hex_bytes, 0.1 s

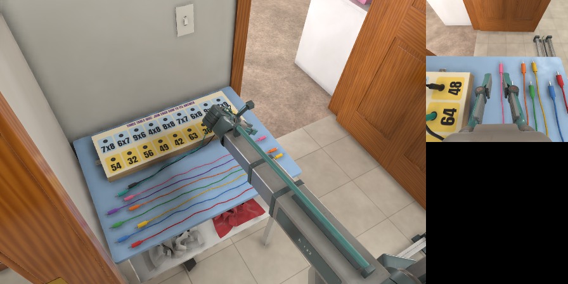R 170 942 830, 63 67 39, 52 0 -85, 22. Base. Camera 1030, 2 78 63, 100 -2 0

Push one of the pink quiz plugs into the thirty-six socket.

7AD82083E7F383C804C64800800800
